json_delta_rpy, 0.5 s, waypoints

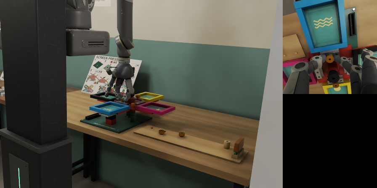R 470 109 926, 0 0 -100, 23 97 0, 21, tips 0 -23 175, 30 101 174, 0 21 177, -30 99 175. Base. Camera -595 -775 1267, 79 57 -22, 59 -80 5

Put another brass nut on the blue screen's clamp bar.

{"arm": {"position": {"x": -0.2, "y": 0.3, "z": -0.8}, "rotation": {"roll": 0.0, "pitch": 0.0, "yaw": -47.4}, "grip": 0.16, "thumb": {"thumb_x": 0.0, "thumb_y": -2.1, "thumb_z": 0.1}, "index": {"index_x": 0.0, "index_y": -0.3, "index_z": 0.2}, "middle": {"middle_x": 0.0, "middle_y": 2.8, "middle_z": 0.5}, "ring": {"ring_x": 0.0, "ring_y": -0.3, "ring_z": 0.2}}, "base": {"forward": -0.7, "left": 0.0, "turn_left": 0.0}}
